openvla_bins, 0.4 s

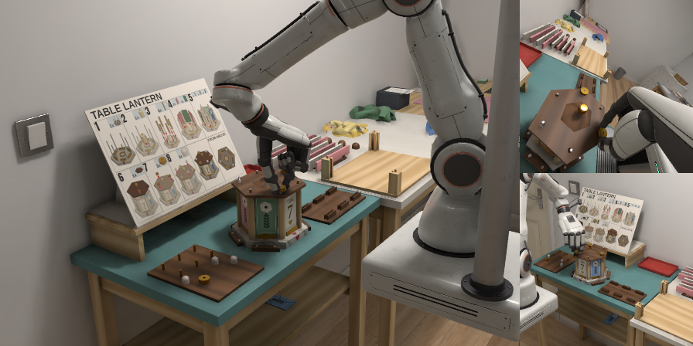R 53 25 1486, 3 93 35, 84 -22 49, 6, tips 15 46 177, 28 84 178, 10 63 99, -14 58 89, -31 58 79. Base. Camera 720, -3 -93 -35

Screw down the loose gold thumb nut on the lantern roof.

128 128 128 128 128 128 15 127 117 130 124 139 131 128 128 128 128 128 128 128 128 128 128 128 128
